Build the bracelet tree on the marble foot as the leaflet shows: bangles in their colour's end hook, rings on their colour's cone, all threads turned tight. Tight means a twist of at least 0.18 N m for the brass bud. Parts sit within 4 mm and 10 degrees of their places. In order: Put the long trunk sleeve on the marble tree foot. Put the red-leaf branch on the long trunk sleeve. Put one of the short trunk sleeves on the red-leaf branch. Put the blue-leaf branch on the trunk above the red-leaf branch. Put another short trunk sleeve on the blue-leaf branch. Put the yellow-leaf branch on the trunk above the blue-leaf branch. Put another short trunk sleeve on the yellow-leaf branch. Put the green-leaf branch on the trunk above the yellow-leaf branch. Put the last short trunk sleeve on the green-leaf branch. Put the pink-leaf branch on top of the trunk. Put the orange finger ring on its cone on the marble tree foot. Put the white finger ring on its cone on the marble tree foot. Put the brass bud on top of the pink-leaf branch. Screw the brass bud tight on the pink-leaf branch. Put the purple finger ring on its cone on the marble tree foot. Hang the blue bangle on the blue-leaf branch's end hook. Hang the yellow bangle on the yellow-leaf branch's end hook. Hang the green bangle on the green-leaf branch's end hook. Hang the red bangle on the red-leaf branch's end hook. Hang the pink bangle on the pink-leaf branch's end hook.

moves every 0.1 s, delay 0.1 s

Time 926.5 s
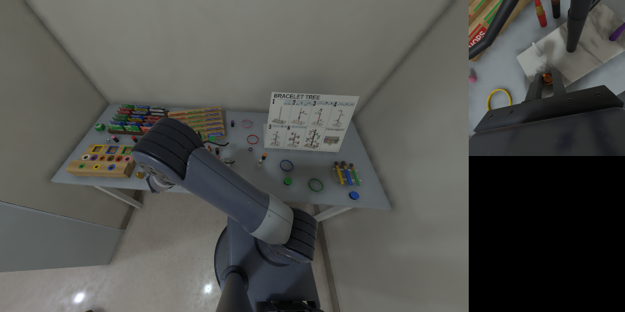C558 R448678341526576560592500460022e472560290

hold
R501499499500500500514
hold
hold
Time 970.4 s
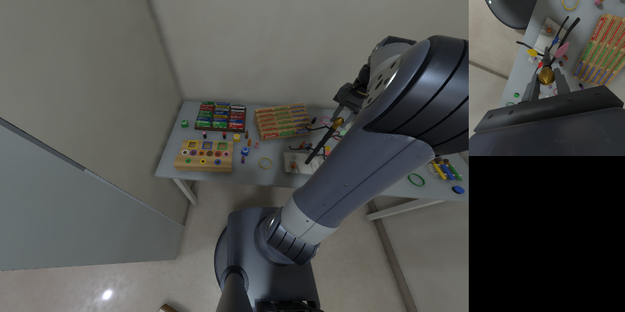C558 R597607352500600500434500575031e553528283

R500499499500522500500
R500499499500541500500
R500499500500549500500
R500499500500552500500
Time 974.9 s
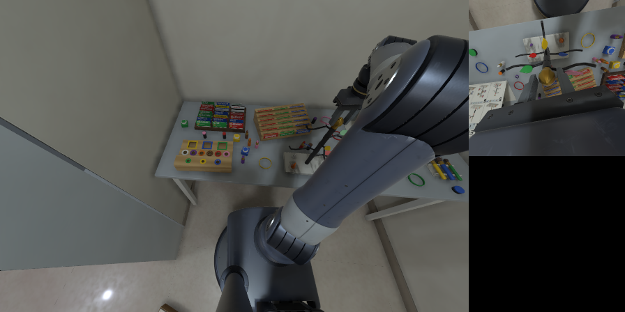C558 R597607352500600500403500475041e553528283

R501500499500449500500
R501500499500448500500
R500499500500448500500
R500499500500449500500
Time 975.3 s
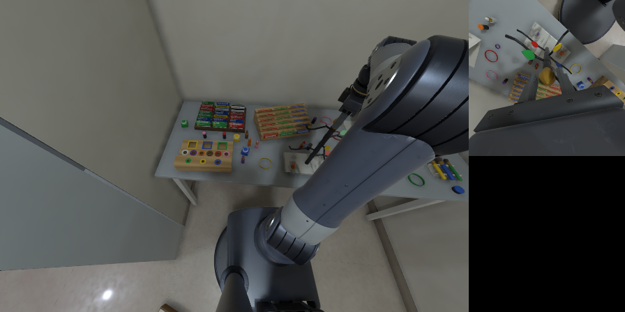C558 R597607352500600500449500414041e553528283

R500500500500449500500
R500500499500448500500
R499500499500449500500
R500499500500449500500
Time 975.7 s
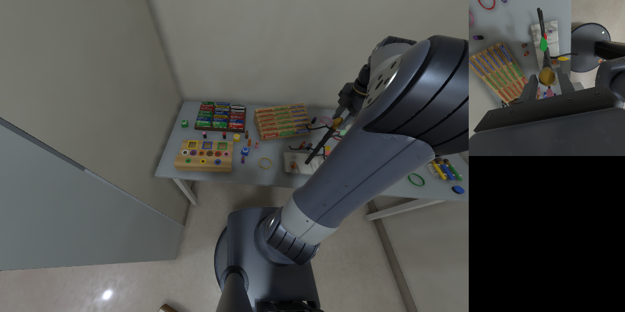C558 R597607352500600500525500403041e553527283

R500499500499448500500
R500500500499449500500
R500500500500448500500
R500500499500449500500
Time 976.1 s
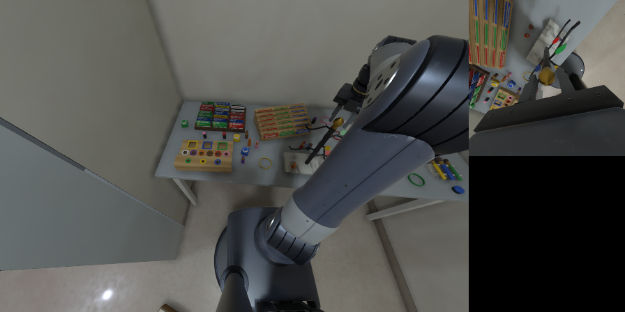C558 R597607352500600500586500450041e553528283

R499499499500449500500
R499499500500449500500
R500500500500448500500
R500500499500449500500
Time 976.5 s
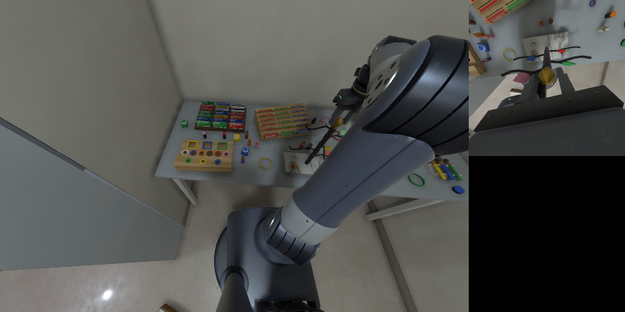C558 R597607352500600500597500525041e553528283

R500500499500449500500
R500499499500449499500
R500500499500449499500
R500500499499449500500
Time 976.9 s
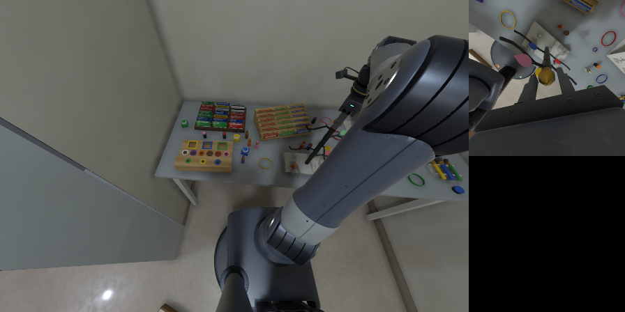C558 R597607352500600500551499586041e552527283

R500500500499449500500
R500499500500448500500
R500499499500448500500
R500500499500449500500
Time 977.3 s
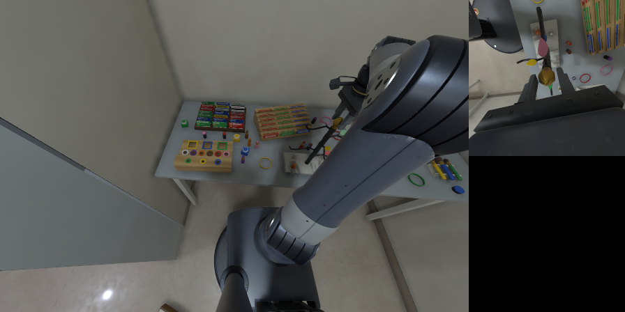C558 R597607352500600500475500597041e553527283

R500500499500460500500
R500499499500481500500
R500499500500495500500
R500500500
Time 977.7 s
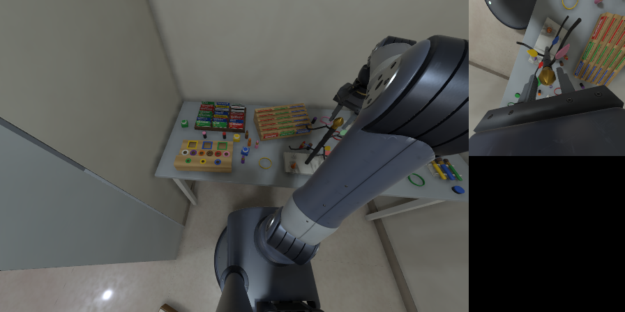C558 R597607352500600500435500576041e553527283

R500500499500500500494
hold
R500500500500501500494
R500500500500501500494
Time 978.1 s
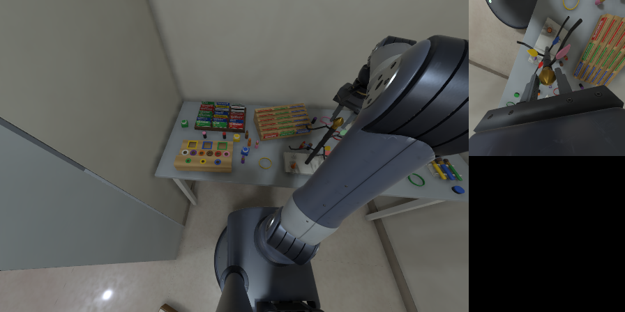C558 R597607352500600500434500575033e553527283

hold
R500499499500500500494
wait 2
R500499499500511500500
R500500499500532500500
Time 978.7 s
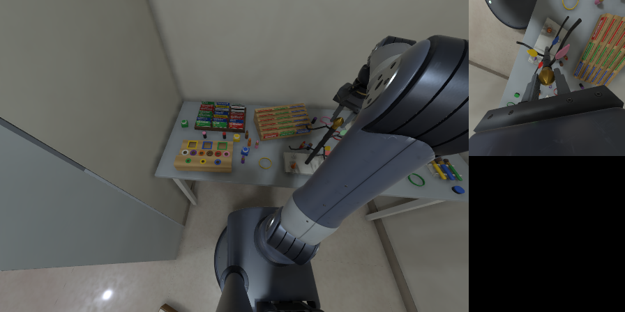C558 R597607352500600500437500577031e553527283

R500500499500547500500
R500500499500551500500
R500500499501552500500
R500500499501552500500
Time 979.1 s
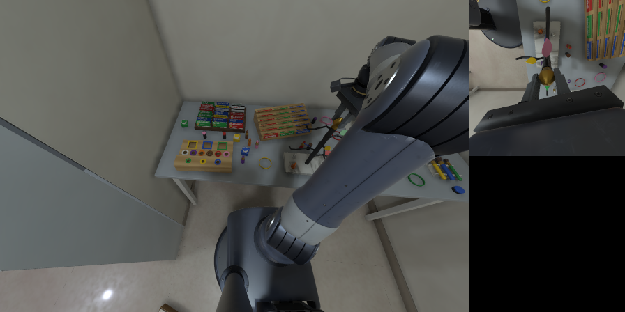C558 R597607352500600500490500600031e553527283

R500500499500551500500
R500500500500552500500
R500499499501551500500
R500499499501551500500
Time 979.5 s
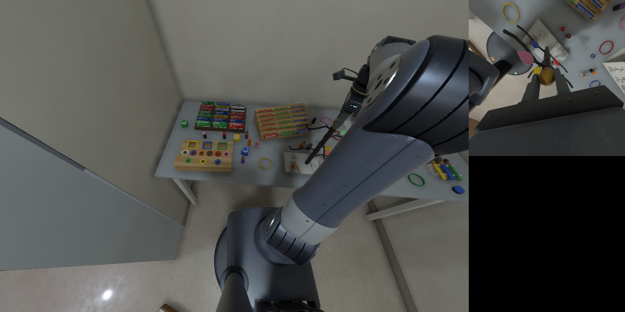C558 R597607352500600500571500571031e553528283

R501500499501552500500
R501500499500552500500
R500500499500552499500
R500499499500552499500
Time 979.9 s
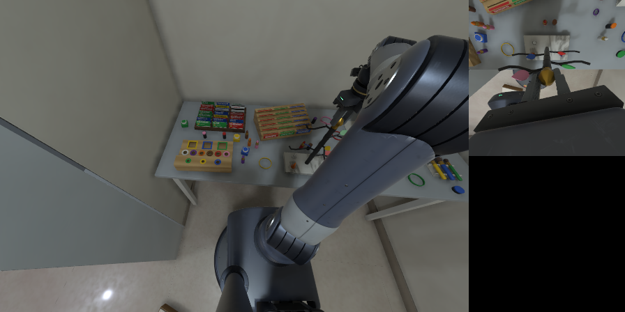C558 R597607352500600500600500510031e553528283

R500499499500552500500
R500499499500551500500
R500499499500552500500
R500500499500552500500
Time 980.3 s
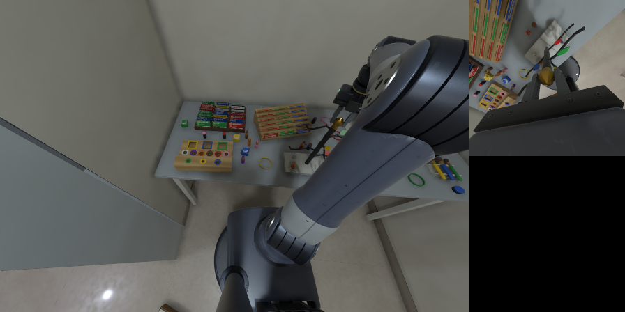C558 R597607352500600500571500429031e553528283

R500499499500552500500
R500499499501551500500
R500499499501551500500
R500499499500552500500
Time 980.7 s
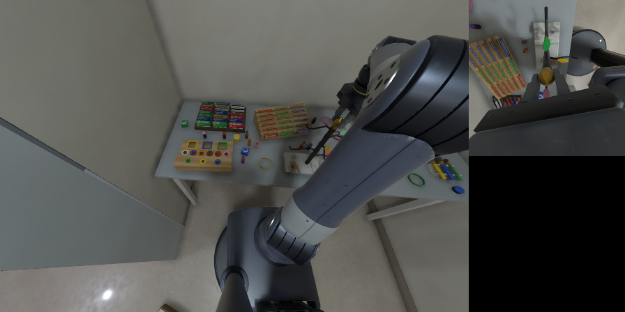C558 R597607352500600500500500400031e553528283

R500500499500551500500
R500500499501552500500
R500500499501552500500
R500499499500552499500
